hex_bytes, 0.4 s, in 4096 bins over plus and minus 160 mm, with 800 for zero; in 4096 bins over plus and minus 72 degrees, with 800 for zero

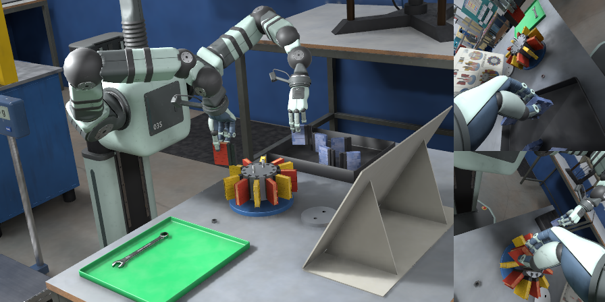R -76 610 1572, -9 99 -13, 39 16 91, 7, tips 13 30 105, 18 50 104, 3 49 103, -8 34 56. L 140 670 1823, 3 99 10, 20 -11 97, 7, tips 12 -28 104, 20 -48 105, 5 -49 105, -8 -36 48. Base. Camera 784, -3 37 93, 100 9 0

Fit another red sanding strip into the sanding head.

7BD9768B08237CC685FFF8008008008008008008008008008008008007D9805A3F804816803FFF800800800800800800800800800800800800800800800
